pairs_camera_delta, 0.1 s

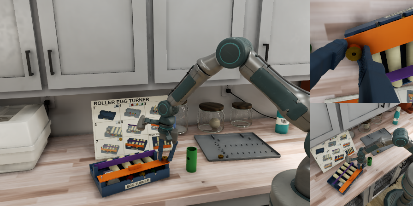R 33 260 1160, -11 96 27, -99 -14 9, 27. Base. Camera 648, -2 -96 -26

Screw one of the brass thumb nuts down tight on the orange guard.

position x=+3 y=-2 z=+5 rotation rx=+0.8 ry=+27.7 rz=+7.3 grip=-12 | base forward=+0 left=+0 turn_left=+0.0
